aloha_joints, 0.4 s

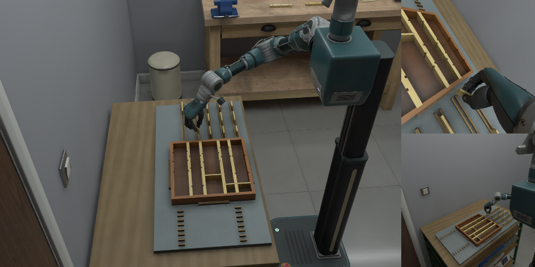R joints 28 47 -46 98 43 -56 13, 532 -186 925, -6 -6 -100, 90 43 -8, 1, tips 15 38 124, 24 53 126, 6 54 125, -10 41 58, -21 40 52. Torso joints 863. Base. Camera 574 1251 2147, -3 -75 -66, -100 6 -2
[0.493, 0.823, -0.803, 1.715, 0.755, -0.974, 0.227, 0.01, 0.015, 0.038, 0.124, 0.024, 0.053, 0.126, 0.006, 0.054, 0.125, -0.010, 0.041, 0.058, -0.021, 0.040, 0.052, 0.863, 0.000, 0.000, 0.000]

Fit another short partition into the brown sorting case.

[0.669, 0.584, -0.965, 1.612, 0.825, -1.107, -0.052, 0.00, 0.017, 0.054, 0.118, 0.022, 0.044, 0.123, 0.005, 0.047, 0.122, -0.011, 0.042, 0.056, -0.022, 0.042, 0.051, 0.863, 0.000, 0.000, 0.000]
